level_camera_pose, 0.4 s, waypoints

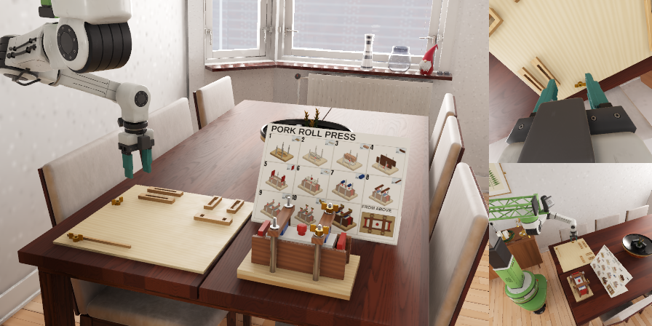R -306 557 1483, 0 100 0, -66 0 -75, 56. Base. Camera 694, 1 33 94, 100 -2 0
R423639621500600500434500425056 B500500500

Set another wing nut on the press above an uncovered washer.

R405648630500600500434500425056
